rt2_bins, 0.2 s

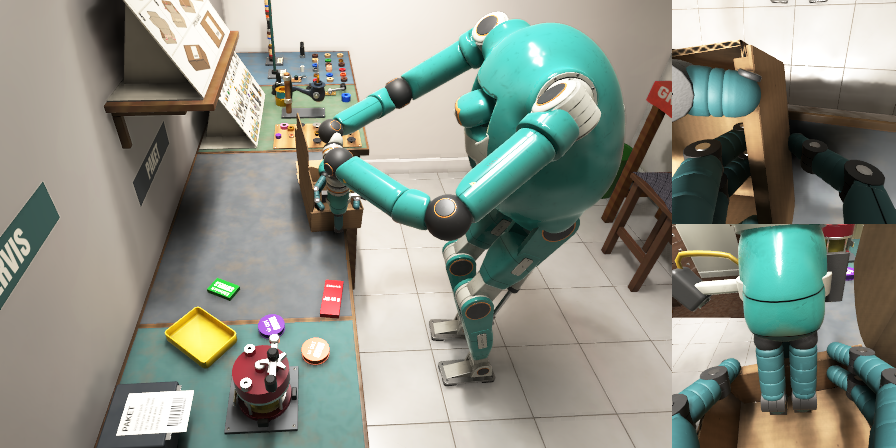R 503 102 75, -6 88 -47, 100 6 -3, 77, tips 0 -48 146, 12 46 147, -12 46 147. L 507 116 19, 0 -21 -98, -2 98 -21, 7, tips 0 11 144, 12 -14 146, -12 -12 146. Base. Camera 551 1109 838, -3 -77 -63, -100 4 0

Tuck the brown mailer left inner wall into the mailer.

0 128 128 128 128 128 128 103 128 128 128 128 128 128 128 128 128 128 128 128 128 128 128 255 128 128 128 128 128 128 128 128 128 128 128 128
